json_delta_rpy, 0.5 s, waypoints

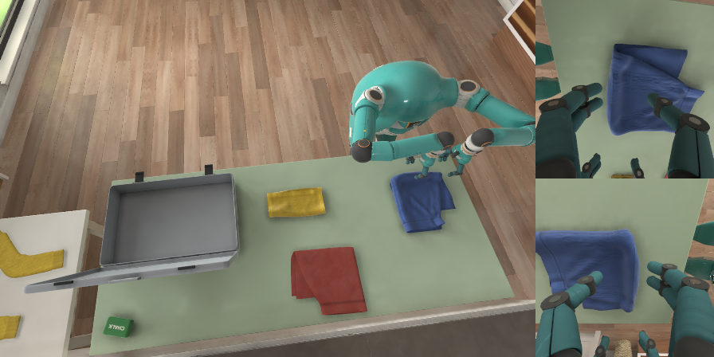R 411 -73 157, 2 0 -100, -100 -2 -2, 62, tips 0 -40 146, 12 39 147, -12 39 147. L 417 84 156, 3 1 -100, 100 3 3, 62, tips 0 40 145, 12 -39 146, -12 -39 147. Base. Camera 880 -816 1269, -41 5 -91, 12 99 0

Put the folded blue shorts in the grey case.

{"right": {"position": {"x": -13.9, "y": 4.3, "z": -98.1}, "rotation": {"roll": 0.0, "pitch": -6.3, "yaw": -1.0}, "grip": 0.51, "thumb": {"thumb_x": 0.0, "thumb_y": -1.6, "thumb_z": 0.0}, "index": {"index_x": 0.0, "index_y": 1.5, "index_z": 0.0}, "middle": {"middle_x": 0.0, "middle_y": 1.8, "middle_z": 0.0}}, "left": {"position": {"x": -13.4, "y": -4.9, "z": -98.1}, "rotation": {"roll": 0.2, "pitch": -6.5, "yaw": -1.1}, "grip": 0.51, "thumb": {"thumb_x": 0.0, "thumb_y": 1.7, "thumb_z": 0.0}, "index": {"index_x": 0.0, "index_y": -1.0, "index_z": 0.0}, "middle": {"middle_x": 0.0, "middle_y": -0.6, "middle_z": 0.0}}}
